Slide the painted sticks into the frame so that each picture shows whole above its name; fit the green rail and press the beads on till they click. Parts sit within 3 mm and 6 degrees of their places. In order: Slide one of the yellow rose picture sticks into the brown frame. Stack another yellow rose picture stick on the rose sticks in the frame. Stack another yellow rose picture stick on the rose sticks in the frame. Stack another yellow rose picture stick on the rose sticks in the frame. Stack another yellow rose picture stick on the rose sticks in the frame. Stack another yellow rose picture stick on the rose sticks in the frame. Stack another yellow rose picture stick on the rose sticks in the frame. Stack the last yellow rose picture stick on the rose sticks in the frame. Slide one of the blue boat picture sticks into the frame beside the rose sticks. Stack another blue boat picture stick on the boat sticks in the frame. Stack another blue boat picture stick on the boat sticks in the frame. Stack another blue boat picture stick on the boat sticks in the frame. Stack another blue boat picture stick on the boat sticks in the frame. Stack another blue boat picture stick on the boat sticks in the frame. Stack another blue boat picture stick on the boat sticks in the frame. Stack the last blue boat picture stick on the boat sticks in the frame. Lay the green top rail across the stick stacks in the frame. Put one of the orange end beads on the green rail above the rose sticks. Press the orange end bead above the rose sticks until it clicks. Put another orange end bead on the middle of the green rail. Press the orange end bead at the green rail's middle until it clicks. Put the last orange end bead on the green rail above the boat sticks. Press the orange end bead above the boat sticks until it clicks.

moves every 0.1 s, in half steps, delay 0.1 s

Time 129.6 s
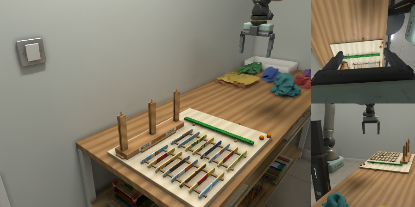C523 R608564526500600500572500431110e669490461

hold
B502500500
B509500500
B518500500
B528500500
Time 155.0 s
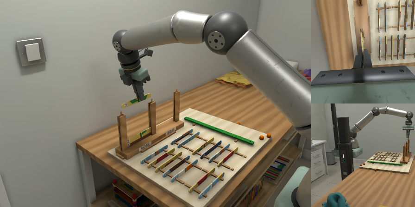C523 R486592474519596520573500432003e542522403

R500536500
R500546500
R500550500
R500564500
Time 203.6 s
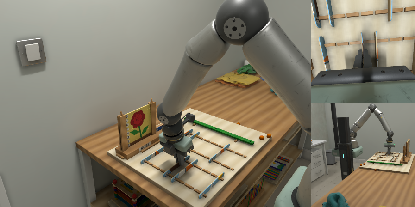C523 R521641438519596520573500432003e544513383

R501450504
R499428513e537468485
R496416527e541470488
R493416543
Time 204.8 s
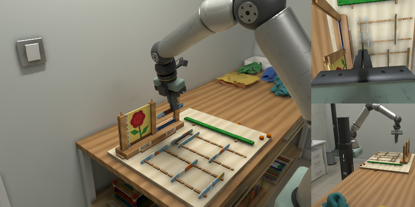C523 R517600472519596520573500432003e555507392

R488468591
R489474592
R489482592
R489490577
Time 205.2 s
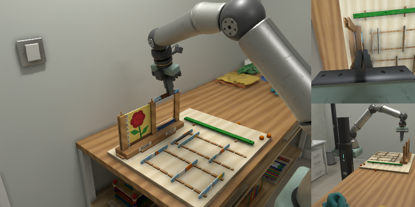C523 R514593492519596520573499432003e551515404

R491498559
R495500532
hold
hold
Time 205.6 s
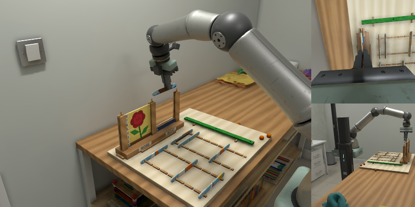C523 R513592503519596520573500432003e549523415

hold
hold
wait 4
R500520500
R500540500
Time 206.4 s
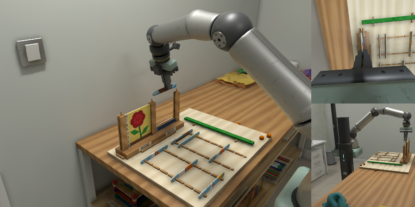C523 R513592502519596520573500432003e549523414

R497552499
R498556501
R500574500
R500590500
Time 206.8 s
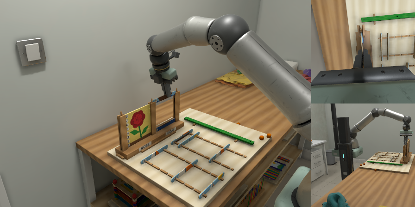C523 R513601502519596520573500432003e547525415

R500600500
R500596500
R500574500
R500548500
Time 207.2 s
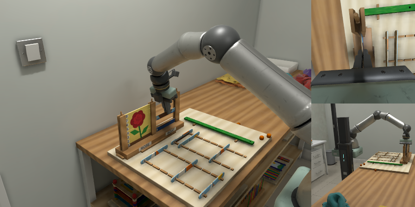C523 R513624502519596520573500432003e543533418

R500524500
hold
hold
R500500500
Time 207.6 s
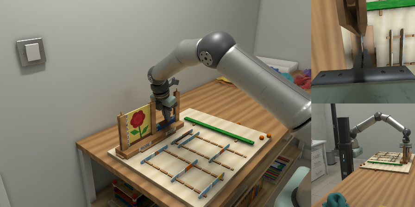C523 R513631502519596520573500432003e542535419

R500500500500500500517
hold
hold
hold
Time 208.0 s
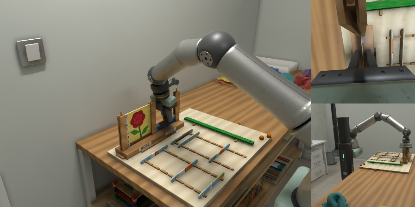C523 R513631502519596520573500432020e542535419

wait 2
R502474499e500488489
R507452495
R528458474
R552482458
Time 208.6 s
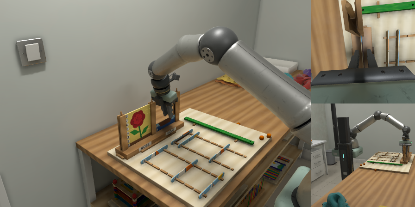C523 R514624501519596520573500432020e542532417

R563510447
R563538447
R550546459
R534540472
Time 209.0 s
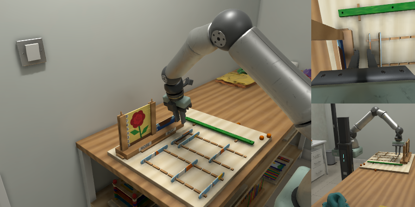C523 R527628490519596520573500432020e547522410

R518526485
hold
hold
hold
R500526500
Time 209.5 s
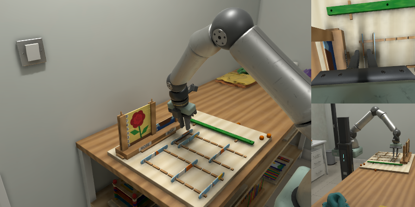C523 R531633487519596520573500432020e547521410

R500550500
R501544502
R500522500
hold
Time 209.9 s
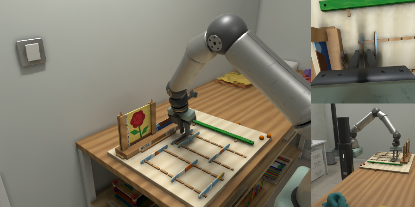C523 R531640488519596520573500432020e545525412

R500502500
R500500500500500500480
hold
hold
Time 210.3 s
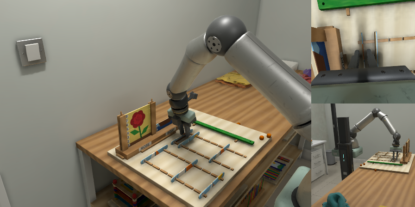C523 R531641488519596520573500432018e545525412

hold
hold
hold
R500474500
R500446500
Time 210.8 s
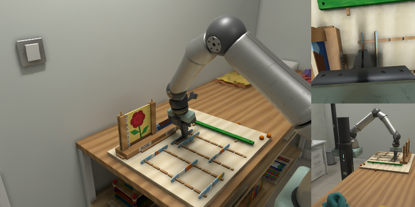C523 R531641487519596520573500432003e545525412

R495422504
R488410509
R484404513
R479404519e513480484
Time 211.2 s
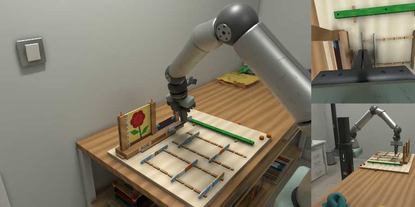C523 R529623489519596520573500432003e550518408

R471406524
R466412528
R460418535
R453426540
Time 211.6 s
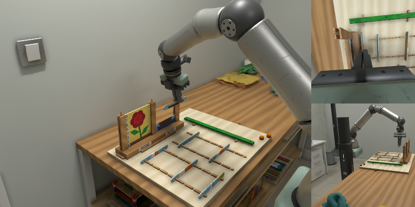C523 R523604493519596520573500432003e552515407

R453450540
R460474535
R476492520
hold
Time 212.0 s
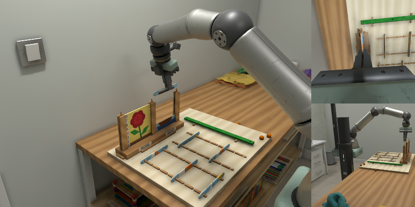C523 R513592502519596520573500432003e549522414

hold
R500520500
R500538500
R500546500
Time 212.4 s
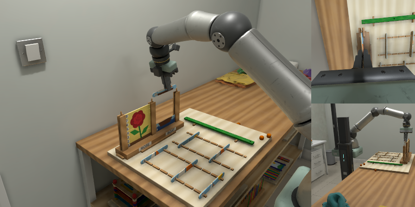C523 R513595502519596520573500432003e548523414

R500550500
R500564500
R500578500
R500588500
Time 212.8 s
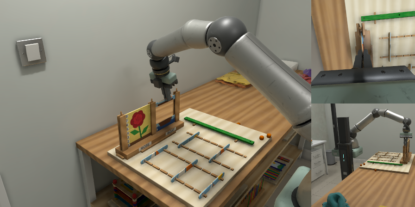C523 R513606502519596520573500432003e546526415

R500584500
R500566500
R500544500
R500520500
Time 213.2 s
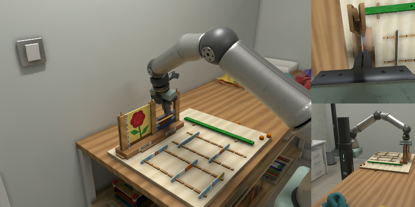C523 R513623502519596520573500432003e543532418

R500506500
hold
R500500500
R500500500500498500517
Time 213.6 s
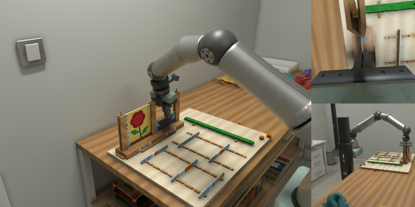C523 R513626502519596520573500432003e542533418

hold
hold
hold
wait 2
R501472497
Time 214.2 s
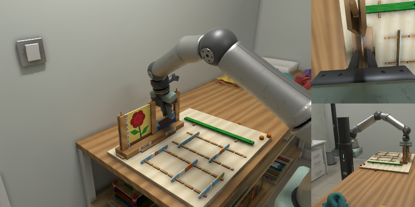C523 R513626502519596520574500433020e543533418

R506444493
R526442473e518450465
R545460450e523436448
R546488424
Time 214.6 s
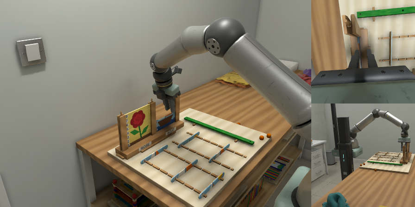C523 R515617500519596520574500433020e545527414

R535512407
R520524398
R513524396
R511526397
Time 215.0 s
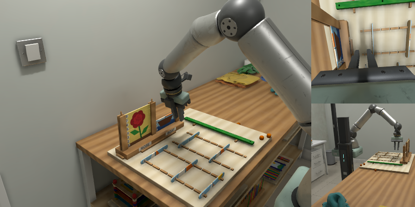C523 R523619477518596521574500433020e549514401

R509526396
R509524396
R511524397
R511528397
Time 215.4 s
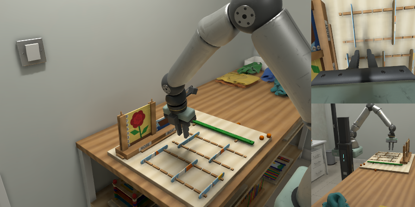C523 R526624454519596521574500433020e552508388

R508532400
R507532418
R506528440
R502518467
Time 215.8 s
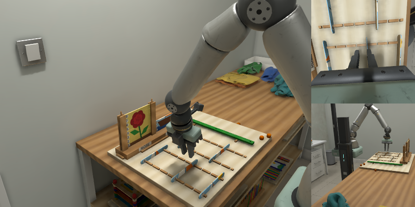C523 R528630436519596521574500433020e553505378

R500506489
hold
hold
R500526500
R500550500500502500500
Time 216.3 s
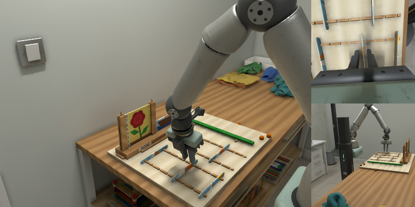C523 R528633432519596520574500433020e552505376

R501542502
R501522502
R500508500
hold
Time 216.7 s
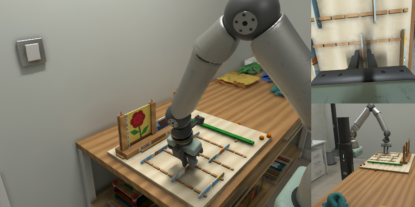C523 R528640432519596520573500432020e547510378

R500500500500500500480
hold
hold
hold
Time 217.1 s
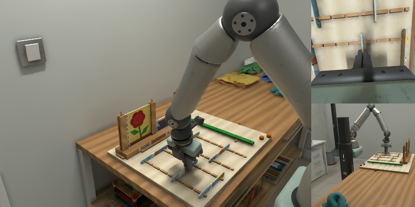C523 R528641432519596520573500432003e546510378

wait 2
R500474500
R500444504e536472482
R497422519
R492412535
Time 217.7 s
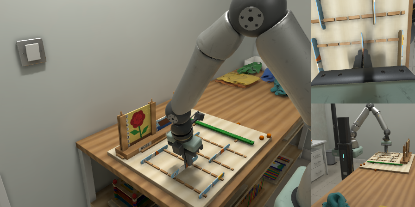C523 R528635432519596520573500432003e550507377

R489414554500500500500
R487422565
R484430575
R484438579
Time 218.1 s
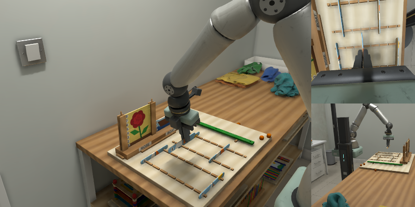C523 R526616443519596520573500432003e559501379

R481444585
R481448589
R480454592
R480460592
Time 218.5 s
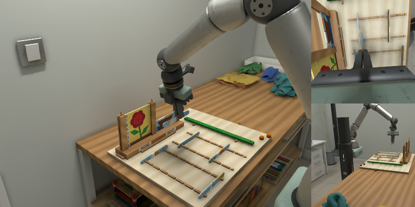C523 R522605459519596520573500432003e558503386

R479464594
R480468596
R480476598
R480484598
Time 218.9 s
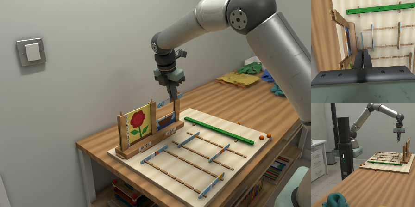C523 R517596480519596520573500432003e552511398

R481492585
R486496563
R492498533
R497500510
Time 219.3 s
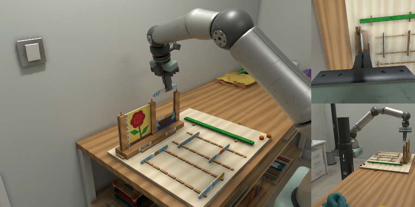C523 R513592501519596520573500432003e548522413

R500500500
hold
R500504500
R500516500
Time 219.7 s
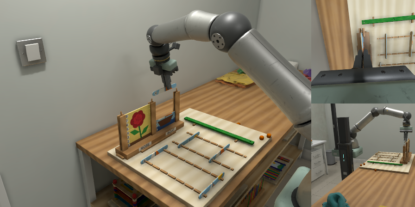C523 R513592502519596520573500432003e548523414

R499532498
R499542498
R500544500
R500554500
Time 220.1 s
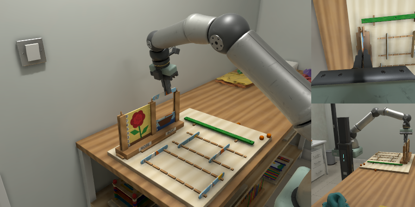C523 R513598502519596520573500432003e547525414

R500566500e482520503
R500574500
R500572500
R500558500
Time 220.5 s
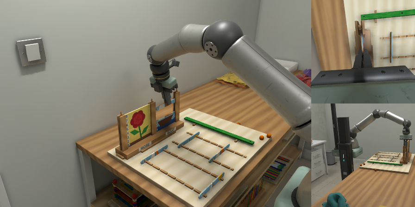C523 R513612502519596520573500432003e544529415

R500538500
R500518500
R500504500
R500500500
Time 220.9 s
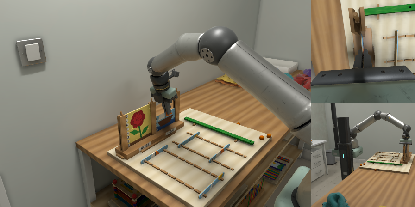C523 R513622502519596520573500432003e542532416

hold
R500500500500500500517
hold
hold
hold
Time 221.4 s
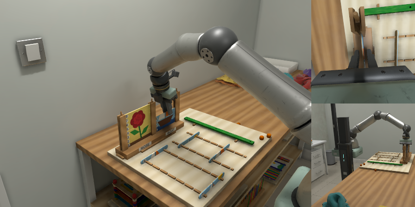C523 R513622502519596520573500432020e542532416

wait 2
R502474499
R507452495
R528450474
R551466454
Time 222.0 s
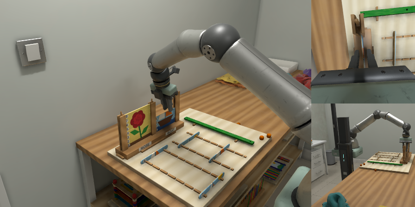C523 R513616502519596521573500432020e543529415

R565492440
R568520437
R570530436
R571530436e524462463
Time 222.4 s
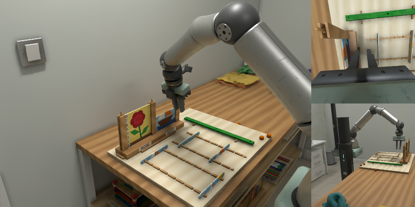C523 R526614490518596521573501432020e550516406

R571532436e523466465
R570532436e524470469
R571530436
R570532436
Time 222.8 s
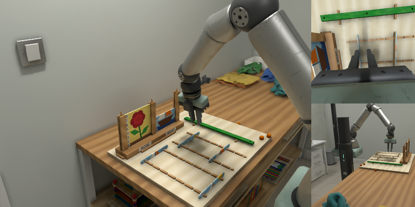C523 R540621478519596521573501432020e556508398

R570534436
R567536440
R556532450
R541526462
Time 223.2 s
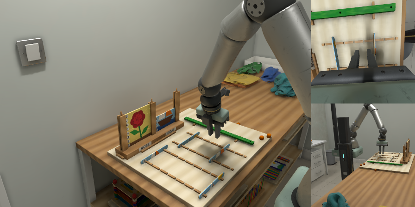C523 R556628463519596521573501432020e561503393

R522516479
hold
hold
hold
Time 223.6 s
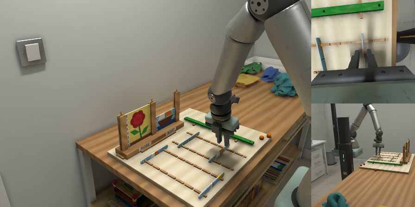C523 R564633457519596521573500432020e562503393

hold
hold
R501500502
hold
hold
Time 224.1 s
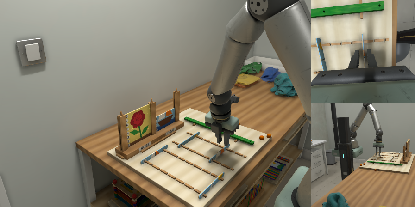C523 R564633457519596520573500432020e562503393

hold
R500526500
R500550500
R500542500
R500522500
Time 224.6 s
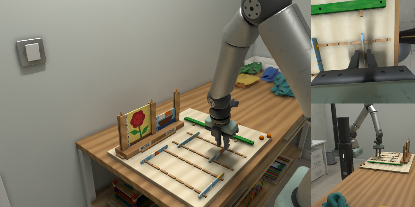C523 R563638457519596520573500432020e559506397

R500510500
hold
hold
R500498500500500500480
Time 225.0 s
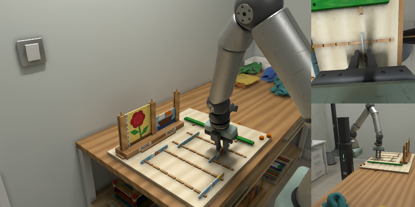C523 R563641457519596520573500432020e557507399

hold
R500500500
hold
hold
hold
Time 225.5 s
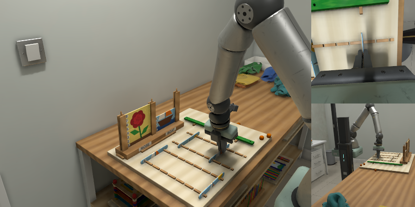C523 R563641457519596520573500432003e557507398

R500474500
R497446503
R487426511
R476416522e534470461
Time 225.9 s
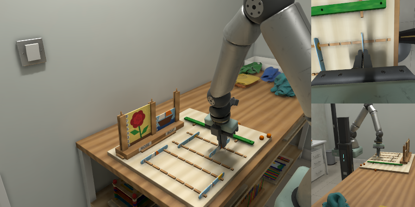C523 R563635457519596520573500432003e561504395

R466414533e525480471
R454422542e514490486
R448432548
R443436552
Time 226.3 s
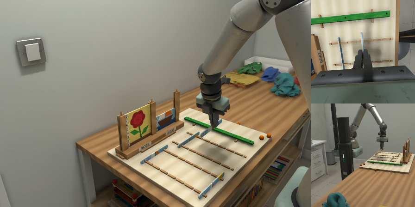C523 R554615465519596520573500432003e567499389

R439442554
R436448557
R433454560
R433458560
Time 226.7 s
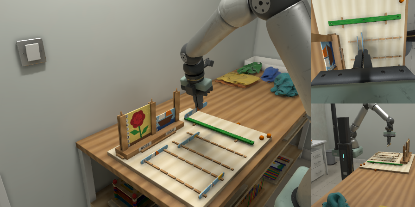C523 R540602478519596520573500432003e563502392

R432464561
R430468564
R427476567
R429482566
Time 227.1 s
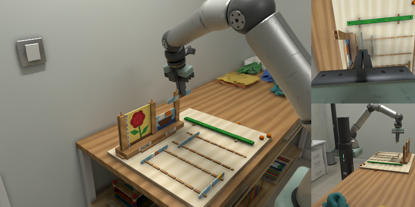C523 R525594491519596520573500432003e555510401

R438490556
R454496542501498502500
R475500523
R492500507
